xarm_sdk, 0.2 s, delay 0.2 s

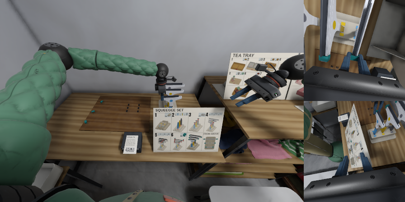R 531 -350 376, -5 62 -79, 100 9 0, 36. L 706 -9 216, 1 -10 -100, -100 -9 0, 22. Base. Camera 143 6 698, 73 8 -68, 11 -99 0
right.set_servo_cartesian([531.5, -349.6, 375.6, -180.0, -38.1, 94.9])
right.set_gripper_position(276)
left.set_servo_cartesian([705.6, -8.6, 215.7, 180.0, -5.6, -84.9])
left.set_gripper_position(172)
base.move(0.0, 0.0, 0.0)

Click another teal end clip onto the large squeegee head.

right.set_servo_cartesian([531.7, -349.7, 375.6, -179.9, -38.0, 94.9])
left.set_servo_cartesian([705.8, -10.2, 214.7, 179.9, -5.7, -84.9])
left.set_gripper_position(2)
base.move(0.1, 0.0, 0.0)
